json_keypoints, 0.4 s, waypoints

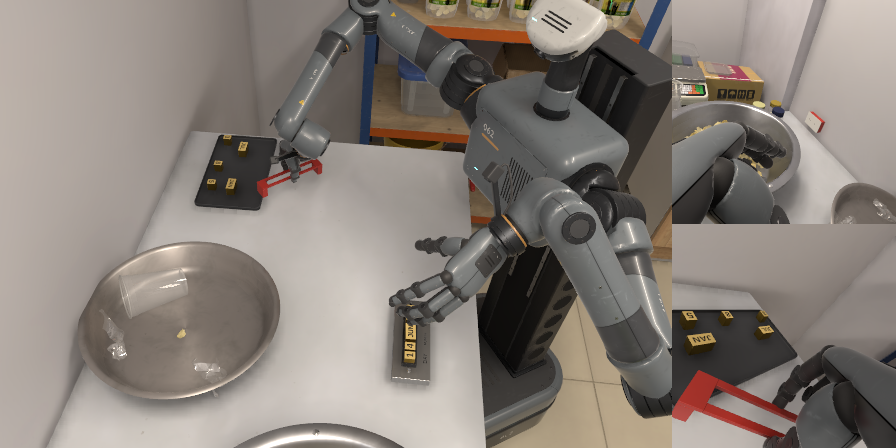R 451 -397 109, 2 -6 -100, -7 -100 6, 14, tips 17 25 123, 25 66 125, 6 44 64, -14 42 56. L 479 221 417, 53 -57 -62, -70 -71 6, 96, tips 17 13 122, 29 -106 123, 6 -107 125, -18 -107 121. Base. Camera 815 662 1109, -29 -62 -73, -91 41 1
{"right": {"points": [449.1, -389.4, 228.6, 452.2, -380.2, 107.8, 449.9, -413.9, 109.9], "thumb": [16.6, 24.8, 123.4], "index": [25.2, 66.0, 124.7], "middle": [5.6, 44.2, 63.6], "ring": [-13.5, 42.3, 56.4]}, "left": {"points": [415.3, 289.4, 491.7, 438.6, 179.4, 420.1, 519.8, 261.9, 413.6], "thumb": [16.8, 12.6, 122.0], "index": [29.1, -106.0, 123.5], "middle": [5.6, -106.9, 124.6], "ring": [-18.0, -107.0, 121.0]}, "base": [0.0, 0.0, 0.000]}

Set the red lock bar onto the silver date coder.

{"right": {"points": [439.8, -285.4, 227.9, 443.1, -284.6, 107.5, 433.2, -302.1, 108.8], "thumb": [19.3, 37.9, 120.3], "index": [24.3, 53.1, 120.8], "middle": [5.6, 44.2, 63.5], "ring": [-13.4, 42.4, 56.3]}, "left": {"points": [415.4, 289.6, 491.7, 438.5, 179.6, 420.2, 519.8, 262.0, 413.6]}}
